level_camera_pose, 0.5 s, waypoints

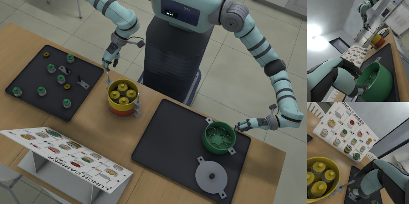R -97 918 676, -2 100 -1, -71 -2 -70, 9, tips 13 24 105, 13 55 106, 6 35 61. L 447 1034 471, -51 86 -7, 85 51 12, 27, tips 13 -20 104, 18 -59 105, 4 -59 105. Base. Camera 1125, 7 87 49, 100 -8 0
R476729419498600499429498430009t500500500i500500500m500500500 L612758368449586493585551512027t500500500i500500500m500500500 B500500500

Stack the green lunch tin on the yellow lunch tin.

R433727436499600500415499447017t500495500i500505500m500501501
